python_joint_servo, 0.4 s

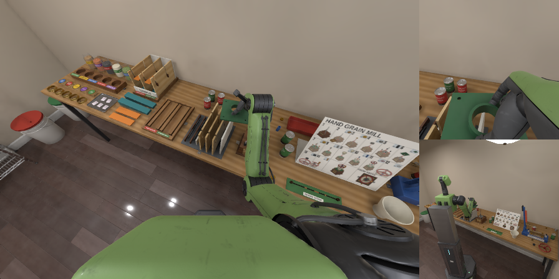R joints 24 -1 108 -87 41, 608 -130 307, 24 40 -88, 85 -52 0, 34, tips 14 13 124, 14 80 125, 6 45 63, -10 43 56. Torso joints 922. Base. Head 0 58. Camera 121 2 803, 53 0 -85, 0 -100 0
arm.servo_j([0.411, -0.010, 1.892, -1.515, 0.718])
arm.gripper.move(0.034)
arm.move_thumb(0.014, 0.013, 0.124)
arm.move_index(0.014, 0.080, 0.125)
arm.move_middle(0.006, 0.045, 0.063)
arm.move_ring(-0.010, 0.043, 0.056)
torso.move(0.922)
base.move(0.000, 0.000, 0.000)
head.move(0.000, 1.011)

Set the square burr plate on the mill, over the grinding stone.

arm.servo_j([0.411, -0.011, 1.899, -1.521, 0.718])
arm.gripper.move(0.019)
arm.move_thumb(0.017, 0.036, 0.120)
arm.move_index(0.017, 0.057, 0.121)
base.move(0.000, 0.000, -0.184)
